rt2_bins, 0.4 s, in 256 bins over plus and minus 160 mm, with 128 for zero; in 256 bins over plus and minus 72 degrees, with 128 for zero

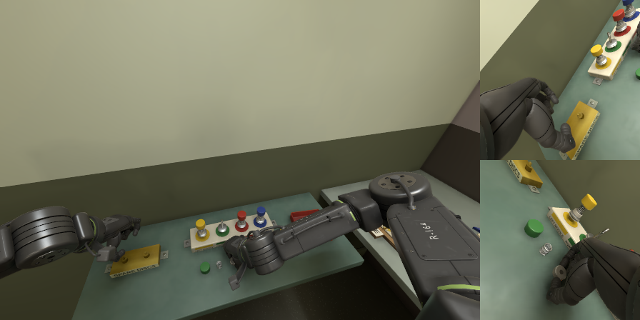R 425 -85 758, 0 0 -100, 92 38 0, 11, tips 15 22 90, 14 56 91, 5 36 62, -8 34 56, -18 33 50. L 471 167 886, 0 0 -100, -92 40 0, 24, tips 13 -14 91, 14 -65 92, 5 -37 62, -8 -34 55, -18 -32 50. Base. Camera 139 -23 1323, 80 -22 -56, -27 -96 0

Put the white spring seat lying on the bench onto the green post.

0 128 129 128 128 128 128 230 128 129 128 129 126 127 128 127 126 128 128 126 128 128 127 128 128 128 128 128 128 178 128 128 128 128 128 128 128 128 128 128 128 128 128 128 128 128 128 128
